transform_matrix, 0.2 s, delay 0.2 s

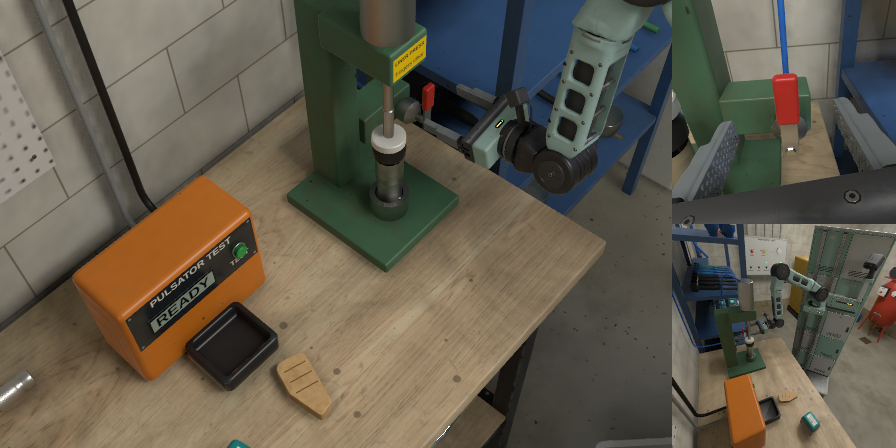R 684 -496 192, 70 -70 -12, -68 -71 15, 77. Camera 842 479 1188, 3 -60 -80, -100 3 -6
matrix: 0.193 -0.684 0.704 0.684 0.021 -0.714 -0.700 -0.496 0.981 0.150 -0.123 0.192; gripper: 0.077

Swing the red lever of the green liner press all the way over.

matrix: 0.191 -0.685 0.703 0.650 0.024 -0.713 -0.701 -0.466 0.981 0.150 -0.120 0.192
